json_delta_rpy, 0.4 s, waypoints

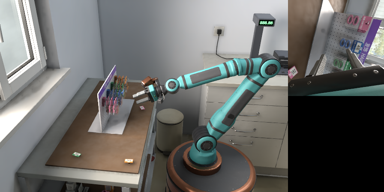R 474 127 956, 90 30 -33, 15 51 85, 60. Camera 76 1535 1768, 21 -85 -48, -97 -24 -1

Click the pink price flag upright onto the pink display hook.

{"arm": {"position": {"x": -3.9, "y": -28.5, "z": -22.4}, "rotation": {"roll": 16.9, "pitch": 24.1, "yaw": -9.7}}}
